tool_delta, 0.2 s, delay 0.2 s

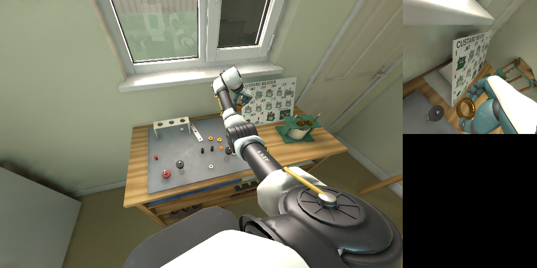R 230 479 669, 1 100 0, 89 -1 45, 39, tips 15 19 124, 24 73 125, 6 73 125, -10 43 56, -22 41 51. Base. Head -25 48. Camera 1542, 0 74 67, 100 0 0

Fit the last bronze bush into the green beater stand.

R498508503501500500485t501514497i499492499m500494499r500500500l501499501 B491442472
